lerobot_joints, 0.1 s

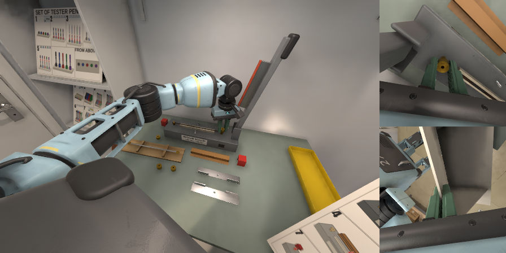R joints 155 65 -110 107 -40 107 -8, 353 -312 281, -41 28 -87, 72 -49 -50, 3. L joints 114 26 -87 63 89 -89 82, 639 204 90, 2 -3 -100, -71 70 -4, 20. Torso joints 423. Base. Head 37 39. Camera 174 51 483, 62 46 -63, 60 -80 0
{"right_j1.pos": 154.6, "right_j2.pos": 65.3, "right_j3.pos": -110.3, "right_j4.pos": 106.8, "right_j5.pos": -39.8, "right_j6.pos": 107.1, "right_j7.pos": -7.9, "right_grip.pos": 2, "left_j1.pos": 113.6, "left_j2.pos": 26.1, "left_j3.pos": -87.2, "left_j4.pos": 63.1, "left_j5.pos": 88.8, "left_j6.pos": -89.5, "left_j7.pos": 82.1, "left_grip.pos": 18, "t1.pos": 423.2, "forward.pos": 0.0, "left.pos": 0.0, "turn_left.pos": 0.0, "pan.pos": 36.7, "tilt.pos": 39.0}

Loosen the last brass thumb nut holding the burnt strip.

{"right_j1.pos": 154.6, "right_j2.pos": 65.2, "right_j3.pos": -110.3, "right_j4.pos": 106.7, "right_j5.pos": -39.5, "right_j6.pos": 107.2, "right_j7.pos": -7.8, "right_grip.pos": 0, "left_j1.pos": 113.3, "left_j2.pos": 26.7, "left_j3.pos": -86.6, "left_j4.pos": 63.6, "left_j5.pos": 89.1, "left_j6.pos": -89.3, "left_j7.pos": 85.4, "left_grip.pos": 0, "t1.pos": 423.3, "forward.pos": -0.2, "left.pos": 0.0, "turn_left.pos": 0.0, "pan.pos": 36.6, "tilt.pos": 39.0}
